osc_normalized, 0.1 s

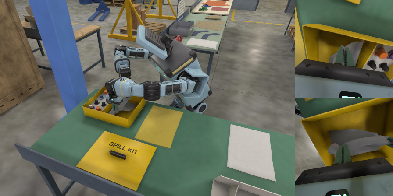R 443 -16 131, -1 0 -100, 70 72 0, 2. L 565 80 109, 0 0 -100, 71 -71 0, 6. Base. Camera 753 1164 996, -30 -75 -59, -92 38 -1

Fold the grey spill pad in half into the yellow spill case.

[0.000, 0.000, 0.000, 0.000, 0.000, 0.000, 0.98, -0.001, 0.000, 0.004, 0.000, 0.000, 0.000, 0.93, 0.000, 0.000, 0.000]
